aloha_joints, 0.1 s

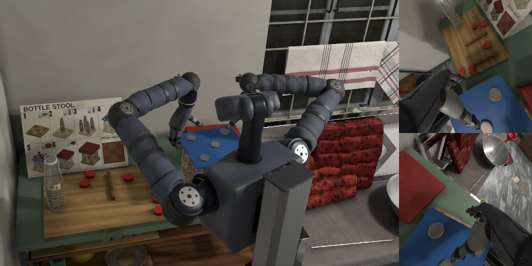R joints 149 66 -128 127 116 -98 166, 369 -277 269, 18 47 -86, -33 -80 -50, 96, tips 15 -12 123, 21 106 124, 4 106 126, -12 106 122, -28 104 102. L joints 119 7 -94 90 116 -97 159, 434 -64 299, -11 -48 -87, -18 -85 49, 96, tips 15 12 123, 21 -102 126, 4 -106 125, -13 -107 122, -28 -105 102. Torso joints 652. Base. Camera -759 875 1255, 65 -54 -53, -62 -79 5
[2.072, 0.130, -1.635, 1.572, 2.027, -1.700, 2.782, 1.00, 0.015, 0.012, 0.123, 0.021, -0.102, 0.126, 0.004, -0.106, 0.125, -0.013, -0.107, 0.122, -0.028, -0.105, 0.102, 2.595, 1.152, -2.228, 2.225, 2.025, -1.714, 2.900, 1.00, 0.015, -0.012, 0.123, 0.021, 0.106, 0.124, 0.004, 0.106, 0.126, -0.012, 0.106, 0.122, -0.028, 0.104, 0.102, 0.652, 0.000, 0.000, 0.000]

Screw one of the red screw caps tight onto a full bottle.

[2.072, 0.129, -1.635, 1.571, 2.027, -1.700, 2.783, 1.00, 0.015, 0.012, 0.123, 0.021, -0.105, 0.124, 0.004, -0.106, 0.125, -0.013, -0.106, 0.122, -0.028, -0.104, 0.102, 2.596, 1.154, -2.227, 2.225, 2.026, -1.716, 2.899, 1.00, 0.015, -0.012, 0.123, 0.021, 0.106, 0.124, 0.004, 0.106, 0.126, -0.012, 0.107, 0.122, -0.028, 0.104, 0.102, 0.652, 0.000, 0.000, -0.007]
